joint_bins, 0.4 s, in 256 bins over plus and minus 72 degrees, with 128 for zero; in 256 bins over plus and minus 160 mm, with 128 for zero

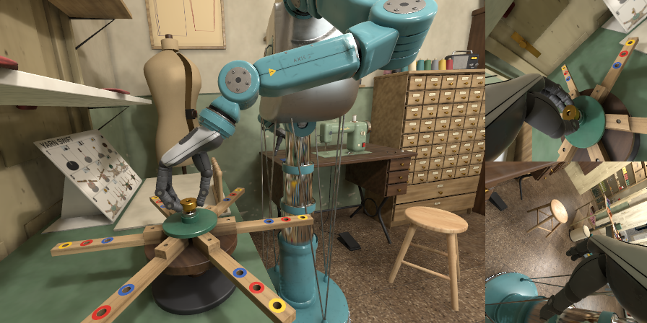R joints -31 49 -33 116 -129 81 28, 2 -254 79, 3 28 -96, -100 -4 -4, 96, tips 15 -12 123, 21 106 124, 4 106 125. L joints -31 48 16 102 36 -43 22, 315 516 166, -1 1 -100, -96 -28 0, 23, tips 14 -27 124, 24 -66 125, 7 -65 125. Torso joints 538. Base. Camera 204 900 329, 2 -97 -24, -100 -1 -5

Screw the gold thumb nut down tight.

128 128 128 128 128 128 128 255 128 128 128 128 128 128 128 128 128 119 152 117 119 169 153 93 25 127 137 130 129 122 130 128 122 130 128 128 128 128
